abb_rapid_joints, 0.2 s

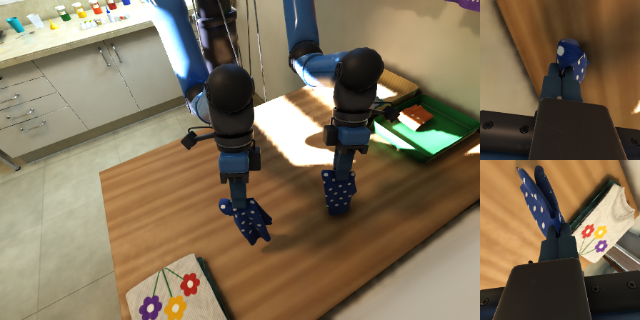R joints 1 35 98 -11 -111 -69, 653 -261 190, 34 -18 -92, 82 -42 39, 4. L joints -20 42 77 2 -98 -96, 685 -19 161, 33 -17 -93, -83 42 -37, 5. Torso joints 624. Base. Camera 876 -327 601, -60 21 -77, 43 90 -8
T_ROB_R: MoveAbsJ [0.7,34.6,97.7,-10.6,-111.3,-69.3], vmax, fine, tool0;
T_ROB_R: g_MoveTo 3.6;
T_ROB_L: MoveAbsJ [-20.4,42.3,77.2,2.4,-97.9,-95.6], vmax, fine, tool0;
T_ROB_L: g_MoveTo 5.3;
Set_torso [624.1];
Set_base [0.0,0.0,0.0];

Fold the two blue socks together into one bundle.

T_ROB_R: MoveAbsJ [0.7,34.5,97.8,-10.6,-111.3,-69.3], vmax, fine, tool0;
T_ROB_R: g_MoveTo 0.0;
T_ROB_L: MoveAbsJ [-20.9,38.6,80.8,2.1,-97.0,-95.3], vmax, fine, tool0;
T_ROB_L: g_MoveTo 7.0;
Set_base [0.1,0.0,0.0];
